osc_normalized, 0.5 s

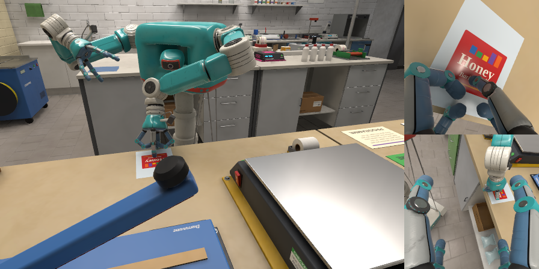R 445 -47 1130, -22 75 -63, 95 1 -32, 126, tips 0 -73 123, 72 0 123, 0 72 123, -72 0 123. L 519 235 891, 42 24 -87, 75 45 49, 10, tips 0 4 125, 19 0 91, 0 -19 91, -19 0 91. Camera 1039 723 1297, -78 -46 -44, -51 86 0

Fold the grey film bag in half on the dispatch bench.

[0.000, 0.000, 0.000, 0.000, 0.000, 0.000, -1.00, 0.000, 0.000, 0.000, 0.000, 0.000, 0.000, 0.000, 0.000, 0.000, 0.000, 0.000, 0.000, -0.126, -0.125, -0.004, 0.000, 0.000, 0.000, 1.00, 0.000, -0.025, -0.018, 0.000, 0.000, 0.000, 0.000, 0.000, 0.000, 0.000, 0.000, 0.000]
